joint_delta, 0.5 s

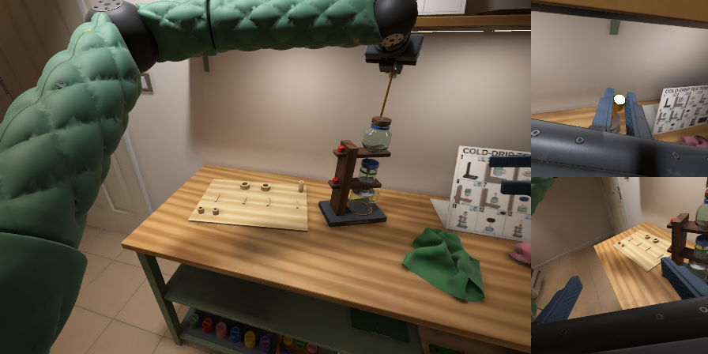R joints 32 51 -1 129 -68 69 -17, 600 -246 400, 23 93 -28, 96 -26 -7, 110. L joints 118 25 -98 96 -120 60 69, 907 -78 526, 84 -24 -48, -28 -96 -1, 17. Torso joints 597. Camera 148 26 600, 81 28 -52, 32 -95 -1

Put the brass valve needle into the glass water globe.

R499500501499501500499500 L490486501469500490485483
